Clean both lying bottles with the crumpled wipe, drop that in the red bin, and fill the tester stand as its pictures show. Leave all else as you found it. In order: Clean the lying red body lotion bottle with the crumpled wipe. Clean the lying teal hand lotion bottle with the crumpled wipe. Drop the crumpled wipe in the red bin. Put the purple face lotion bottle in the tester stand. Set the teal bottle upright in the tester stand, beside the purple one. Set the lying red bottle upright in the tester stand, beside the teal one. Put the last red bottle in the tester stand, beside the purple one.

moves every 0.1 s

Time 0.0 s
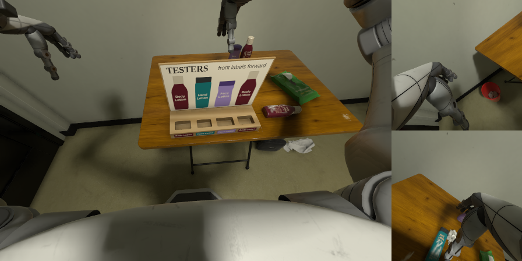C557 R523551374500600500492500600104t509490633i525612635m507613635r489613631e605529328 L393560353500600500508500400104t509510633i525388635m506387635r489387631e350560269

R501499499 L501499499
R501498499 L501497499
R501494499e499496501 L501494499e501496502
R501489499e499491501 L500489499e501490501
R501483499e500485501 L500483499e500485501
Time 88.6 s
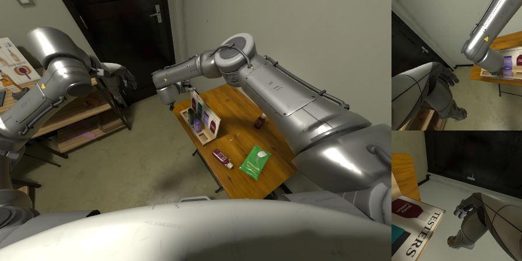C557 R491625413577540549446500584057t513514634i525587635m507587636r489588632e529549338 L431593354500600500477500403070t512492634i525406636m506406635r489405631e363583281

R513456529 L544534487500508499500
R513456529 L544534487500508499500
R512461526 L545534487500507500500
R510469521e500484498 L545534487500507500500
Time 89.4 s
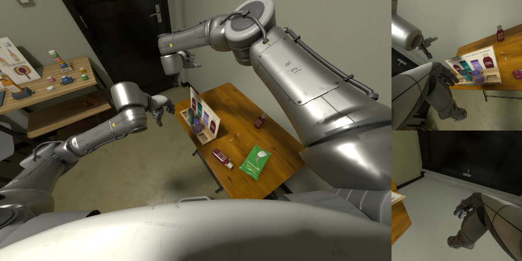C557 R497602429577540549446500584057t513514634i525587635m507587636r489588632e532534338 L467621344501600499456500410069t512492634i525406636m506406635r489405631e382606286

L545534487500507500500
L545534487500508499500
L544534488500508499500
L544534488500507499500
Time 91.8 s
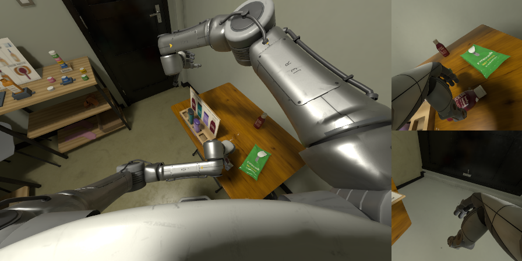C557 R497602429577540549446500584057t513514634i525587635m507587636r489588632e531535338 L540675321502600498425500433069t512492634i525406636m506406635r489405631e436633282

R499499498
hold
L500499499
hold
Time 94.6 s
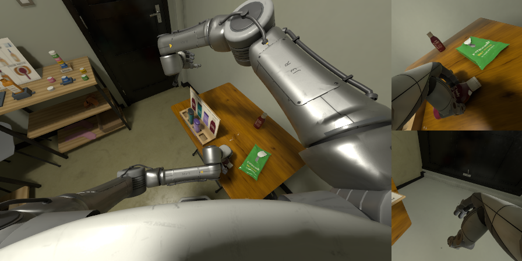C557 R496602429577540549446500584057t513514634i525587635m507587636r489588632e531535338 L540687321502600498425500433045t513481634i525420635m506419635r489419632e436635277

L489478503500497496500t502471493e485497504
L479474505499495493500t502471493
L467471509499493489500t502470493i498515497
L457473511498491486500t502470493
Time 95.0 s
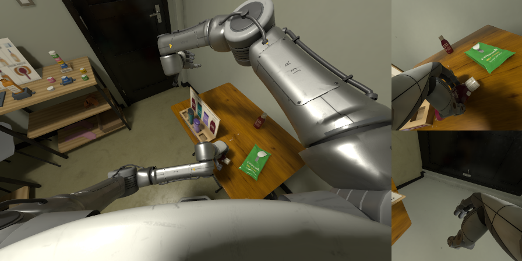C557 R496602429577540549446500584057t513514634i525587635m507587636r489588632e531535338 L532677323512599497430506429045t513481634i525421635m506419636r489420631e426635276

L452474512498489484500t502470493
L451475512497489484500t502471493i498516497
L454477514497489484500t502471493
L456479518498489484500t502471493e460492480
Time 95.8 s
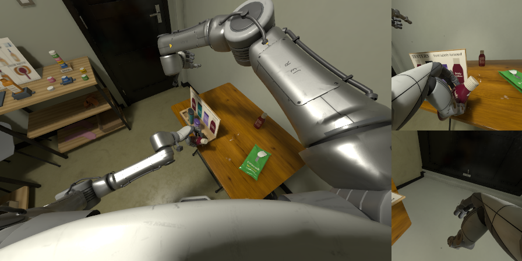C557 R496602429577540549446500584057t513514634i525587635m507587636r489588632e531535338 L500662341556583499461525411045t513481634i525421636m506419636r489421631e395631261

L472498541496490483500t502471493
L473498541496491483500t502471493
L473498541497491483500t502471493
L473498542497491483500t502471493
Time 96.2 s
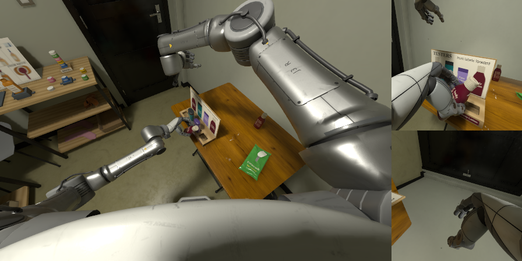C557 R496602429577540549446500584057t513514634i525587635m507587636r489588632e531535338 L489661358575566503479527406045t513481634i525421636m506419636r489422631e391627265

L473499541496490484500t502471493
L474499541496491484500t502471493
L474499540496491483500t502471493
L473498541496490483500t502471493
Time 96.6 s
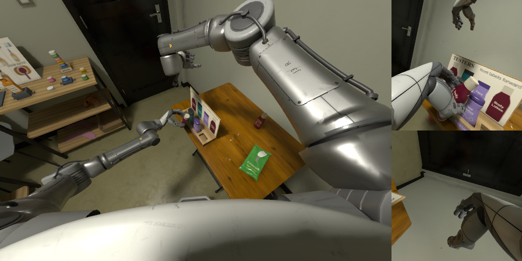C557 R496602429577540549446500584057t513514634i525587635m507587636r489588632e531534338 L478660376588546509498524403045t513481634i525421636m506419635r489422631e388619276

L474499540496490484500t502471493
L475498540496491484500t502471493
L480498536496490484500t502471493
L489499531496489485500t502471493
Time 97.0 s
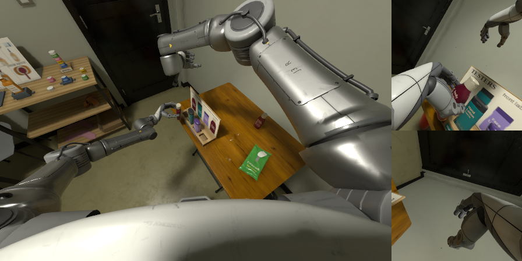C557 R497602429577540549446500584057t513514634i525587635m507587636r489588632e532534338 L468658393595525520516517403045t513481634i525421636m506419635r489422631e390611289

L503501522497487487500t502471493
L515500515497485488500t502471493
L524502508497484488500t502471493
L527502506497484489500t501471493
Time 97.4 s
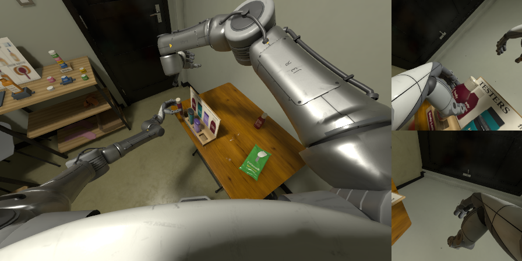C557 R497602428577540549446500584057t513514634i525587635m507587636r489588632e532534338 L471659401593508537536508407045t513481634i525421636m506419635r489422631e403622286

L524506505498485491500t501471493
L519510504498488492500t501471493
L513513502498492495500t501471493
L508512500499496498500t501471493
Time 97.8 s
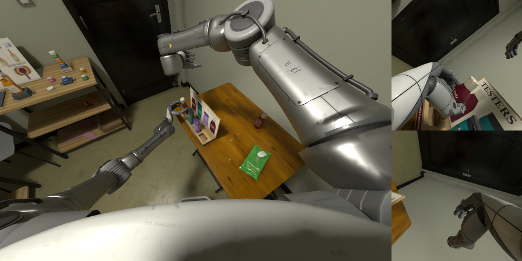C557 R496602429577540549446500584057t513514634i525587635m507587636r489588632e531534338 L478662405586499552552500414045t513481634i525421636m506419635r489422631e420631281

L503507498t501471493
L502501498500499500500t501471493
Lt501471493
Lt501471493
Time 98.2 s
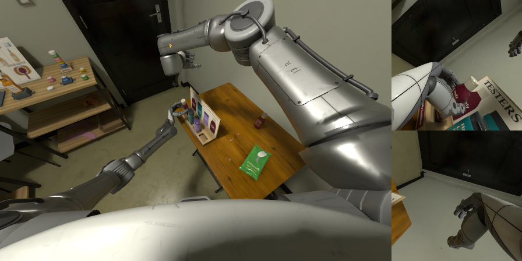C557 R496602429577540549446500584057t513514634i525587635m507587636r489588632e531534338 L479665404585499553553500415045t513481634i525421636m506419635r489422631e422632281

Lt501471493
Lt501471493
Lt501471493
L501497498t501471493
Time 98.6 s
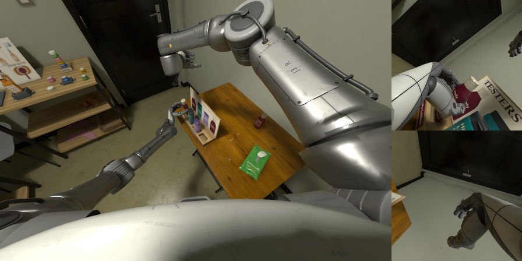C557 R496602429577540549446500584057t513514634i525587635m507587636r489588632e531534338 L479665405585499553553500415045t513481634i525421636m506419635r489422631e422632281

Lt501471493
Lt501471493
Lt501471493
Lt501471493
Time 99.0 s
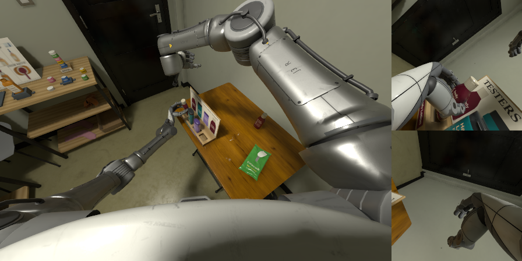C557 R496602429577540549446500584057t513514634i525587635m507587636r489588632e531534338 L479664404585499553553500415045t513481634i525421636m506419635r489422631e422632281

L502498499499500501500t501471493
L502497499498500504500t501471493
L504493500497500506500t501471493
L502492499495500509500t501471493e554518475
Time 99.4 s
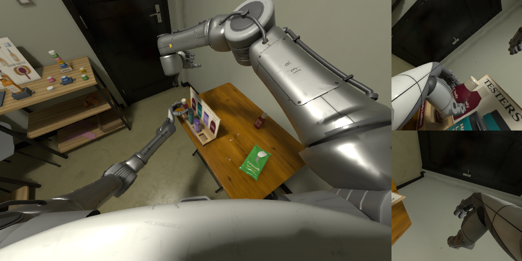C557 R496602429577540549446500584057t513514634i525587635m507587636r489588632e531534338 L479664405585505553553500415045t513481634i525421636m506419635r489422631e426634277

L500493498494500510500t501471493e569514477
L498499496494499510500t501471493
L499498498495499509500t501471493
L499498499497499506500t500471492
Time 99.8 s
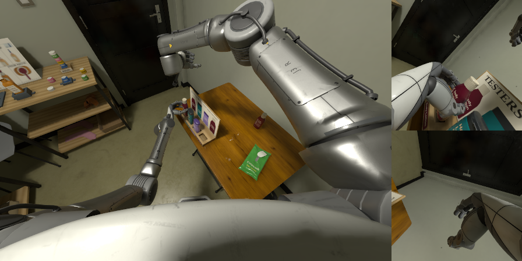C557 R496602429577540549446500584057t513514634i525587635m507587636r489588632e531535338 L478663404583520552553500415045t513481634i525421636m506419635r489422631e448638270

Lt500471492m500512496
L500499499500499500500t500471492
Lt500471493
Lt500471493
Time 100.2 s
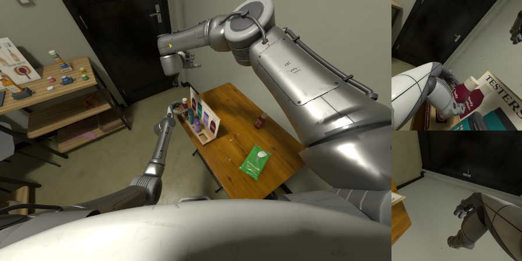C557 R496602429577540549446500584057t513514634i525587635m507587636r489588632e531535338 L478663404582523552554500416045t513481634i525421636m506419635r489422631e451638269

Lt500471493
L501500498501498500500t500471493
L501501498503497500500t500471493e496500501
L502503498504497500500t500471493
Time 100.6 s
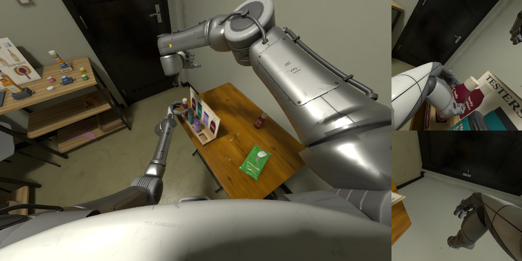C557 R496602429577540549446500584057t513514634i525587635m507587636r489588632e531535338 L479664404581522555556501417045t513481634i525421636m507419635r489422631e451638269

L501505498503498500500t500471493
L501505498502498499500t500471493
L500505499t500471493
L501504499501499500500t500471493
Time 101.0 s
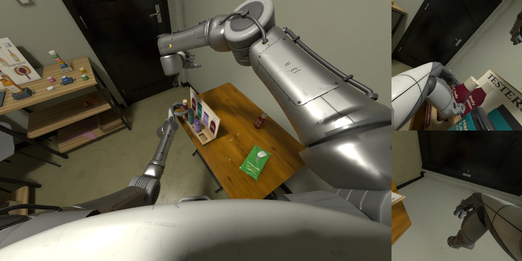C557 R496602429577540549446500584057t513514634i525587635m507587636r489588632e531535338 L479667404579520557558504419045t513481634i525421636m507419635r489422631e449639269

L501504499501499500500t500471493
L501505498t500471493
L501505498t500471493
L500504499t500471493
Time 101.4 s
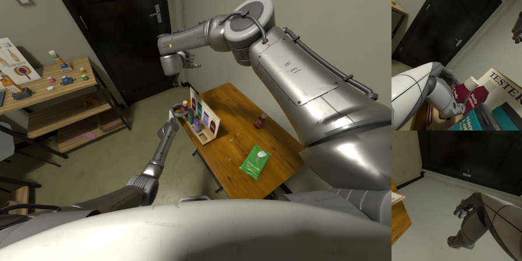C557 R496602429577540549446500584057t513514634i525587635m507587636r489588632e531535338 L479669404579519558559504419045t513481634i525421636m507419635r489422631e447638270

L500504499t500471492
L500502499t500471493i499515497
L500498499t500471493
Lt500471493
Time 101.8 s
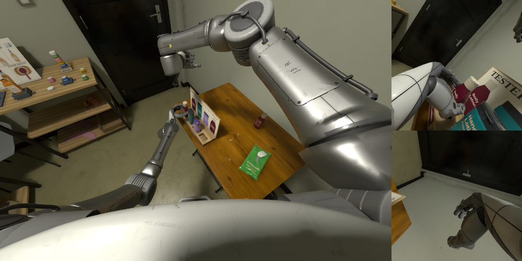C557 R496602429577540549446500584057t513514634i525587635m507587636r489588632e531535338 L479670404579519558559504419045t513481634i525421636m507419635r489422631e445638271

Lt500471493
Lt500471493r501501500
Lt500471493
Lt500471493
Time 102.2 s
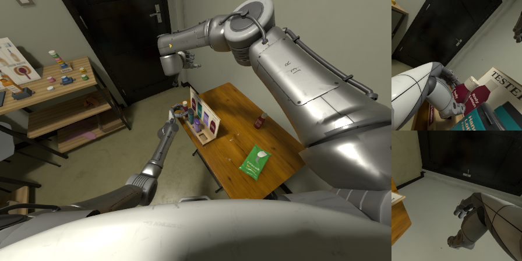C557 R496602429577540549446500584057t513514634i525587635m507587636r489588632e531535338 L479670404579519558559504419045t513481634i525421636m507419635r489421631e446638270

Rt500501500i500499500m500498499r500499500 Lt500474494i499514497m499511497
R507500497500502502500t501504500i500496500m500495499r500496500 Lt500488498i499506499m500505499r500501500
R515502494500504505500t501505500i500495500m500495500r500495500 Lt500501500i499500500m501500500r499500500
R527506490501507509500i500495500m500495500r500495500 Li500499500m500499500r500499500
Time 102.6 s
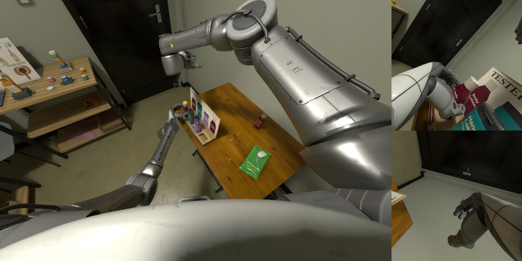C557 R499603428577542547449498586050t513517634i525583635m507583635r489584632e534534338 L479670404579519558559504419047t513483634i525420636m507418636r489421631e446638270

R537510486501510512500t500500501i499500500m499500500r500496500 Li500499500
R545515484501512513500t500508499i499496499m500498499 L498498496t500499500i500499500m500499500r500498500
R548517483500513514500t500501500i500498500m500499500 L493497492t500501500i500498500m500498500r500497500
R548518482500513514500t500504499 L485495488t499504500i500494500m500495500r500493500e489505490
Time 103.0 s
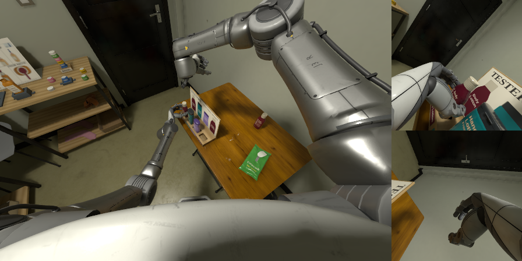C557 R515609422575555536463489592041t514523634i524580635m507581635r489581632e547532341 L477669403579519558559504419051t513484634i525418636m507416636r489419631e445639268

R548518481500513514500t500498501i501501501r500501500 L479493484t499505500i500492500m500493500r500492500e484506486
R549518481500513513500t500499500r499500500 L473490484t500503500i500495500m500496500e480506485
R549519481500513514500 L468487486e477505486
R549519482500513514500 L463483491t500499500e473503490
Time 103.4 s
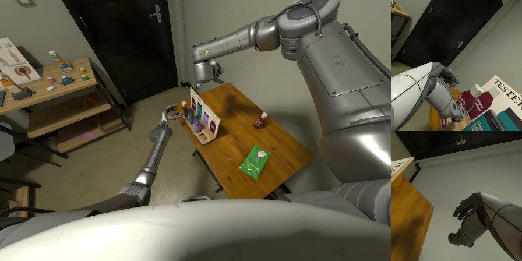C557 R535618414568570524482483597043t514521634i525581636m507580635r488581632e565532341 L467666398579519558559504419061t512488634i525411636m507410636r489411631e439642261

R549519482500513514500 L459479494e469500494
R549518482500513514500 L457478496
R548519481500513514500 L458478497
R548519481500513514500 L464481497
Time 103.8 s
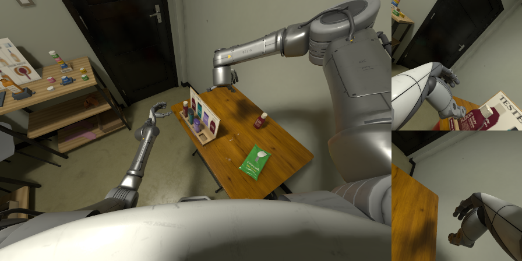C557 R554626407555582513504482598043t514521634i525581636m507580635r488581632e584534337 L450658396579519558559504419060t512487634i525411636m507411636r489411631e427642258

R549519481500513513500 L472485497
R550519482500513514500 L484490498
R550519482500513514500 L493495499
R550519481500512514500
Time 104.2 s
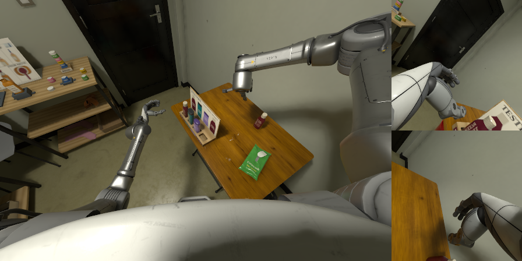C557 R574635400540592504525485596043t514521634i525581636m507580635r488581632e602537330 L442654395579519558559504419060t512487634i525411636m507411636r489411631e420641257

R549519481501512514500
R548518480501513514500
R546518480500513514500
R542517480500512514500
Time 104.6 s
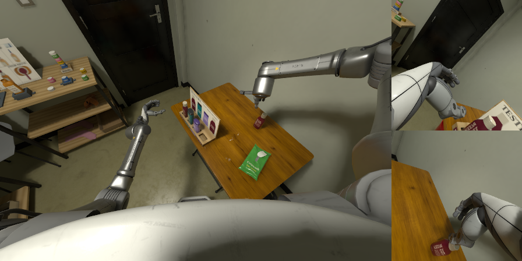C557 R592644392521598499544491589043t514521634i525581636m507580635r488581632e618540320 L442654395579519558559504419060t512487634i525411636m507411636r489411631e420641257

R539516480501512513500
R532513482501510511500
R524510485501508509500
R513505491500505506500
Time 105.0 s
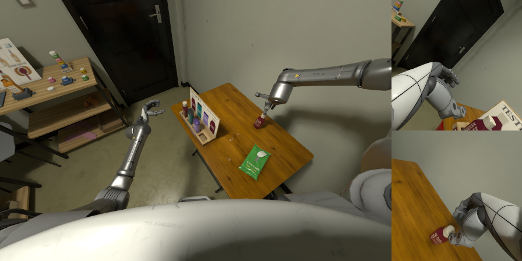C557 R605650385504600499557499582043t514521634i525581636m507580635r488581632e627542310 L442654396579519558559504419060t512487634i525411636m507411636r489411631e419641258

hold
R499499499
hold
hold
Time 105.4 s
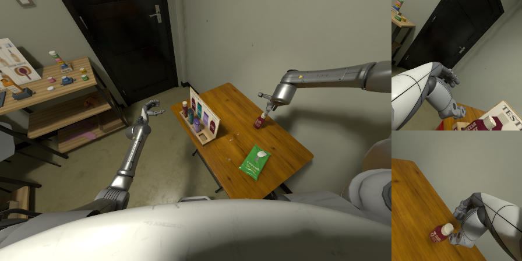C557 R607651384502600498559500581043t514521634i525581636m507580635r488581632e628543309 L442654396579519558559504419060t512487634i525411636m507411636r489411631e420641257

hold
hold
R498499499 L498500499
hold
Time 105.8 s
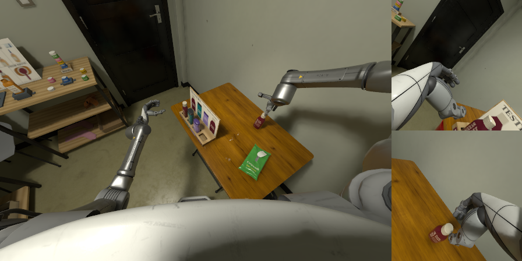C557 R607651384502600498559500581043t514521634i525581636m507580635r488581632e628543310 L441654396579519558559504419060t512487634i525411636m507411636r489411631e419641258

hold
hold
R499503498
R498509498
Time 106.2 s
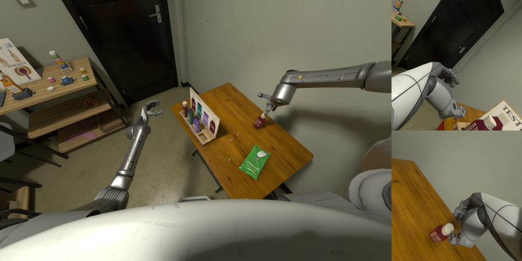C557 R607651384502600498559500581043t514521634i525581636m507580635r488581632e628543310 L441654396579519558559504419060t512487634i525411636m507411636r489411631e419641258

R498515498
R498518499
R499517499500499499500
R498513498
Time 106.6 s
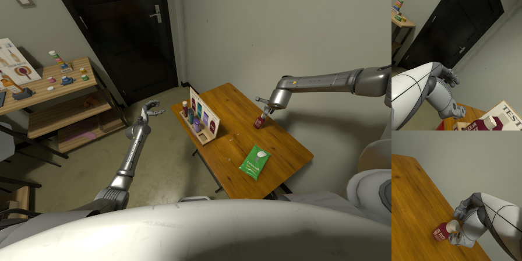C557 R606658384502600498558500581043t514521634i525581636m507580635r488581632e626548312 L441654396579519558559504419060t512487634i525411636m507411636r489411631e419641257

R499507498
R499501498501500500500
R499498499
hold
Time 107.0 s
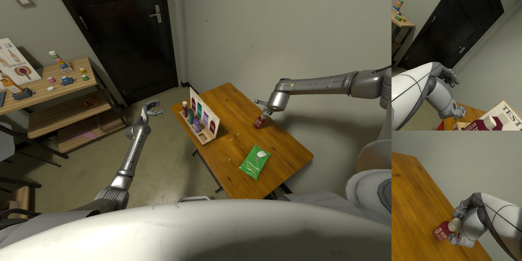C557 R606660384503600499558500581043t514521634i525581636m507580635r488581632e626549312 L441654396579519558559504419060t512487634i525411636m507411636r489411631e419641258

Rt500501500i500497499m500499500r501498500
Rt501505500i500494499m500495500r501494500
hold
Ri500496500m500495500r500494500
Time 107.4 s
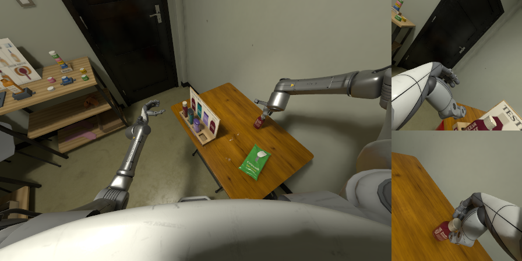C557 R606661384503600499558500581035t514525634i525576635m507576635r489576632e626549312 L441654396579519558559504419060t512487634i525411636m507411636r489411631e419641258

Rt500503500i500497500m500495500r500494500
Rt500503500i500497500m500495500r500494500
Rt501503500i500496500m500495500r500494500
Rt501504500m500495500r500494500
